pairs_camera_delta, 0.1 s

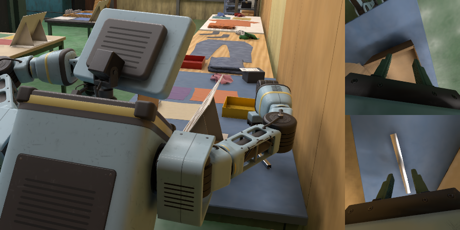R 331 106 1502, -3 94 34, -98 3 -18, 42. L -260 38 1363, -4 94 34, -69 -27 67, 50. Base. Camera 662, 3 -94 -34

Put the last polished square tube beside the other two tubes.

R: position x=+1 y=+10 z=+9 rotation rx=+0.1 ry=-0.1 rz=-0.1 | L: position x=+0 y=+0 z=+0 | base forward=+0 left=+0 turn_left=+0.0
